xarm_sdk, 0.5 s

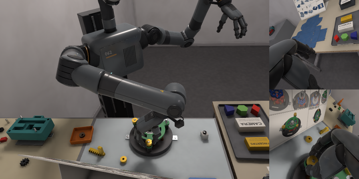R 536 -137 76, 2 0 -100, -50 -87 -1, 19, tips 18 28 123, 25 64 124, 6 63 124, -13 42 57. L 372 504 280, 0 0 -100, -100 0 0, 96, tips 17 13 122, 29 -106 123, 6 -107 125, -18 -107 121. Base. Camera 935 -371 663, -72 37 -58, 53 84 -12
right.set_servo_cartesian([536.1, -137.1, 76.0, -179.3, -0.7, -29.7])
right.set_gripper_position(165)
right.move_thumb(17.8, 28.4, 123.2)
right.move_index(25.1, 63.9, 124.3)
right.move_middle(5.6, 63.0, 124.1)
right.move_ring(-13.4, 41.6, 57.2)
left.set_servo_cartesian([371.6, 503.7, 280.4, 180.0, 0.0, -90.0])
left.set_gripper_position(850)
left.move_thumb(16.9, 12.6, 122.0)
left.move_index(29.1, -106.0, 123.5)
left.move_middle(5.6, -106.9, 124.6)
left.move_ring(-18.0, -107.0, 121.0)
base.move(0.0, 0.0, 0.0)

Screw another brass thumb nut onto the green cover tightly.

right.set_servo_cartesian([534.4, -135.4, 75.8, -179.0, 0.5, -90.0])
right.set_gripper_position(25)
right.move_thumb(18.8, 54.4, 114.0)
right.move_index(24.0, 50.8, 120.2)
right.move_middle(5.6, 50.9, 119.0)
right.move_ring(-13.4, 42.4, 56.7)
left.set_servo_cartesian([370.8, 503.8, 280.6, 180.0, 0.0, -90.0])
